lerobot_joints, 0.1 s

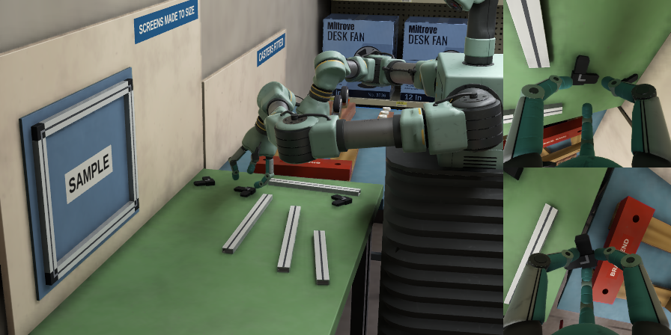R joints 74 59 -69 131 -151 119 -52, 450 -285 936, 32 -5 -94, -21 -98 -2, 25, tips 0 -21 146, 17 10 146, -18 10 146. L joints 81 1 -84 81 -145 94 81, 568 -121 897, 33 -21 -92, 83 52 18, 51, tips 0 34 147, 29 -17 147, -29 -17 147. Torso joints 331. Base. Camera 241 1811 1581, 15 -93 -32, -99 -16 0
{"right_j1.pos": 74.5, "right_j2.pos": 59.3, "right_j3.pos": -68.8, "right_j4.pos": 130.6, "right_j5.pos": -150.6, "right_j6.pos": 119.3, "right_j7.pos": -51.7, "right_grip.pos": 18, "right_thumb_x.pos": 0.0, "right_thumb_y.pos": -21.1, "right_thumb_z.pos": 145.6, "right_index_x.pos": 17.3, "right_index_y.pos": 10.2, "right_index_z.pos": 145.7, "right_middle_x.pos": -18.3, "right_middle_y.pos": 9.8, "right_middle_z.pos": 145.6, "left_j1.pos": 80.9, "left_j2.pos": 1.5, "left_j3.pos": -83.6, "left_j4.pos": 81.2, "left_j5.pos": -145.4, "left_j6.pos": 94.3, "left_j7.pos": 81.5, "left_grip.pos": 36, "left_thumb_x.pos": 0.0, "left_thumb_y.pos": 33.5, "left_thumb_z.pos": 146.7, "left_index_x.pos": 29.2, "left_index_y.pos": -16.9, "left_index_z.pos": 146.7, "left_middle_x.pos": -29.3, "left_middle_y.pos": -16.8, "left_middle_z.pos": 146.8, "t1.pos": 330.8, "forward.pos": 0.0, "left.pos": 0.0, "turn_left.pos": 0.0}

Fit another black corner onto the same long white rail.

{"right_j1.pos": 74.6, "right_j2.pos": 59.1, "right_j3.pos": -68.8, "right_j4.pos": 130.4, "right_j5.pos": -150.6, "right_j6.pos": 119.4, "right_j7.pos": -51.8, "right_grip.pos": 7, "right_thumb_x.pos": 0.0, "right_thumb_y.pos": -13.5, "right_thumb_z.pos": 142.6, "right_index_x.pos": 9.4, "right_index_y.pos": 4.3, "right_index_z.pos": 141.8, "right_middle_x.pos": -10.9, "right_middle_y.pos": 4.2, "right_middle_z.pos": 141.7, "left_j1.pos": 80.8, "left_j2.pos": 1.7, "left_j3.pos": -83.6, "left_j4.pos": 81.3, "left_j5.pos": -145.4, "left_j6.pos": 94.2, "left_j7.pos": 81.4, "left_grip.pos": 36, "left_thumb_x.pos": 0.0, "left_thumb_y.pos": 34.2, "left_thumb_z.pos": 146.6, "left_index_x.pos": 29.2, "left_index_y.pos": -16.5, "left_index_z.pos": 146.6, "left_middle_x.pos": -28.9, "left_middle_y.pos": -16.4, "left_middle_z.pos": 146.5, "t1.pos": 330.8, "forward.pos": 0.1, "left.pos": 0.1, "turn_left.pos": 0.0}
